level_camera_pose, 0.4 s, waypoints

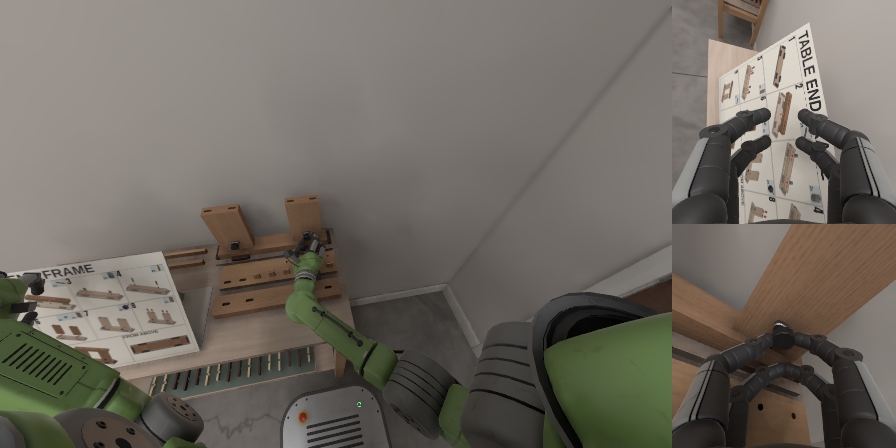R -86 623 466, 0 20 98, 77 -63 13, 18, tips 19 -17 145, 18 17 146, -18 5 141, -18 -5 141. L -601 419 165, -61 71 35, -2 -46 89, 29, tips 18 23 147, 18 -23 147, -18 -23 147, -18 22 146. Base. Camera 1550, 0 75 66, 100 0 0
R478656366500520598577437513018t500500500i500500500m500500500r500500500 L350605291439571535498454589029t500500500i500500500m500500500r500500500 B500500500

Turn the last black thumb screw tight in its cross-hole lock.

R475656366477525594595528515003t500528485i500461476m500474483r500526483 L350605291439571535497454589030i500500501m500501499
